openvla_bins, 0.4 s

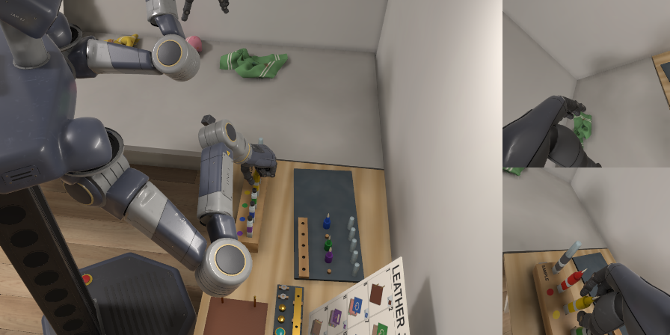R 14 24 1270, 0 70 72, 84 -39 38, 11, tips 10 29 124, 21 65 125, 7 44 73, -10 41 65, -22 40 58. L -126 -423 1325, 0 69 72, -91 29 -28, 96, tips 15 12 123, 21 -106 124, 4 -106 125, -13 -107 122, -28 -104 102. Base. Camera 1041, 0 -69 -72

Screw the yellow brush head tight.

128 128 128 128 128 128 0 131 138 127 127 118 126 128 128 128 128 128 128 128 128 128 128 128 128 128 128 128 255 128 128 128 128 128 128 128 128 128 128 128 128 128 128 128 128 128 128
